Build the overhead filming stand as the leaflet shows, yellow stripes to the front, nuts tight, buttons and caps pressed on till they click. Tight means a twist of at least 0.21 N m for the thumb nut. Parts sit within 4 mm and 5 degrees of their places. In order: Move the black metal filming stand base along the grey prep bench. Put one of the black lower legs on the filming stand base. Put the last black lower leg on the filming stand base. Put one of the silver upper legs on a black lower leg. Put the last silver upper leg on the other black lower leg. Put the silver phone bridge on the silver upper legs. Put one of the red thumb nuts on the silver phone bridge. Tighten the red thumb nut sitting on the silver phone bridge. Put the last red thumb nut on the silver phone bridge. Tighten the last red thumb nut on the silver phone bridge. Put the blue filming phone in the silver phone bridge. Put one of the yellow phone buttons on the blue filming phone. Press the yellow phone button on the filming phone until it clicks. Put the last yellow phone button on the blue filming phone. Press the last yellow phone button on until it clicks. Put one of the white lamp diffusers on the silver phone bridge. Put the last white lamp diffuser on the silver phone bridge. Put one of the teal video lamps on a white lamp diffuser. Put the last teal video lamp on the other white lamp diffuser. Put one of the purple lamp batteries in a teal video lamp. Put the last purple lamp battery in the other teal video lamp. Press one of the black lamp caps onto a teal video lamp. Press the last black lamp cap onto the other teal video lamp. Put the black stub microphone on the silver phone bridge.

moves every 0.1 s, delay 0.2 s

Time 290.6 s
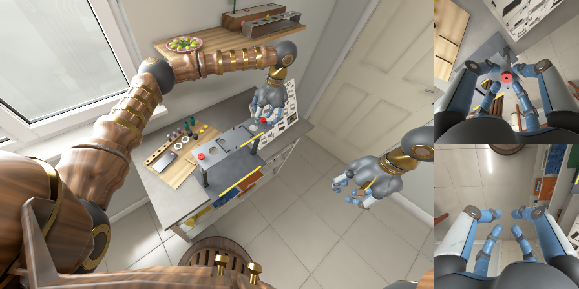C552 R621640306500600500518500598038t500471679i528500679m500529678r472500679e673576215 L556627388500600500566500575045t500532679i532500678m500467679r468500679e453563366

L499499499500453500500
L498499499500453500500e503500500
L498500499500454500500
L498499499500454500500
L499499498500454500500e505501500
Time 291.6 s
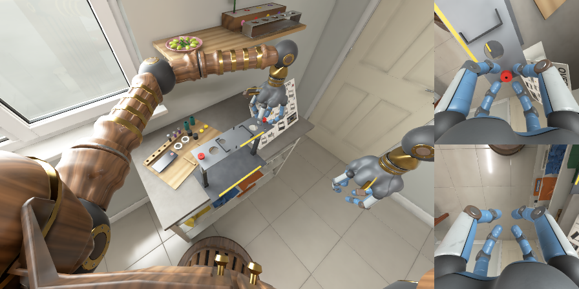C552 R621639306500600500518500598038t500471679i528500679m500529678r472500679e673576215 L556626388500600500409500541045t500532679i532500678m500467679r468500679e454564366

L499499499500454500500m500501500
L499499499500454499500t500496498i493500497m500507497r507500497e504501500
L499499499500454499500t500498500i498500500m500503500r502500500
L498499499500454500500t500496498i494500497m500507497r507500497e504501500
L498500499500453500500t500490495i486500493m500515493r515500493
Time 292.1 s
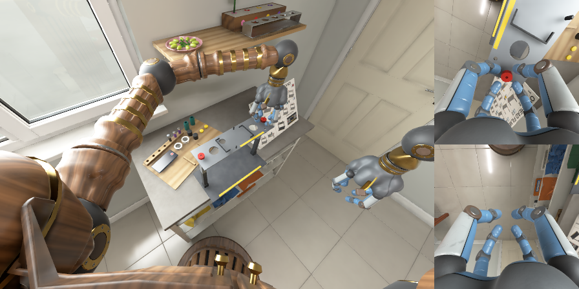C552 R621640306500600500518500598038t500471679i528500679m500529678r472500679e673576215 L556627388500600500410500455039t500530678i528500677m500471677r471500677e454565366

L499499499500453500500t500502501i502500501m500498501r498500501e503502499
L499499499500454500500t500498500i497500499m500503499r503500499
L498500499500454500500t500495498i492500496m500508496r508500496e502501500
L498501498500454499500t500490495i486500493m500514493r514500493
L499497499501454499500t500505503i508500504m499491504r492500504
